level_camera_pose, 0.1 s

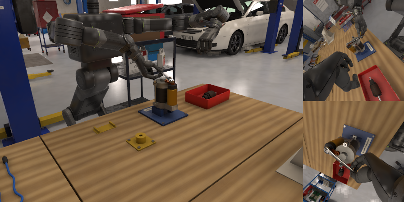R 41 304 1105, 95 22 23, -18 96 -20, 0, tips 15 44 123, 23 60 125, 5 57 125, -11 43 56, -22 42 51. L 273 240 1195, 0 100 0, 73 0 69, 15, tips 17 -26 107, 17 -68 108, 6 -43 74, -10 -40 66, -21 -39 60. Base. Camera 1312, -1 39 92, 100 2 0
R510576526595522523482596480000t500500500i500500500m500500500r500500500l500500500 L568560549500600500573500569015t500500500i500500500m500500500r500500500l500500500 B500500500

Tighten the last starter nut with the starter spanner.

R511576526595522522482596481000t499512495i499493498m500494497l501499501 Lt500501500i500499500r500500499
